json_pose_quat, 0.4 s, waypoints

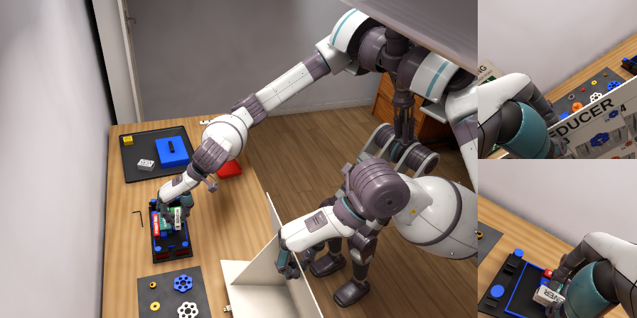R 869 -41 87, -1 0 -100, 93 -38 -1, 14, tips 21 40 153, 34 74 154, 9 75 154. L 754 402 296, 1 0 -100, -96 28 -1, 0, tips 21 -47 153, 30 -66 155, 6 -67 154. Base. Camera 1109 751 943, -40 -69 -61, -87 49 3
{"right": {"position": [0.869, -0.041, 0.087], "rotation": [0.001, -0.830, -0.558, 0.005], "gripper": 0.014, "thumb": [0.021, 0.040, 0.153], "index": [0.034, 0.074, 0.154], "middle": [0.009, 0.075, 0.154]}, "left": {"position": [0.754, 0.402, 0.296], "rotation": [0.002, -0.601, 0.800, -0.002], "gripper": 0.000, "thumb": [0.021, -0.047, 0.153], "index": [0.030, -0.066, 0.155], "middle": [0.006, -0.067, 0.154]}, "base": [0.000, 0.000, 0.000]}

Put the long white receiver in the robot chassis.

{"right": {"position": [0.866, -0.015, 0.066], "rotation": [0.004, -0.802, -0.598, 0.002], "gripper": 0.000, "thumb": [0.023, 0.051, 0.150], "index": [0.033, 0.068, 0.153], "middle": [0.008, 0.070, 0.152]}, "left": {"position": [0.754, 0.402, 0.297], "thumb": [0.022, -0.057, 0.150], "index": [0.030, -0.059, 0.152], "middle": [0.006, -0.063, 0.152]}}
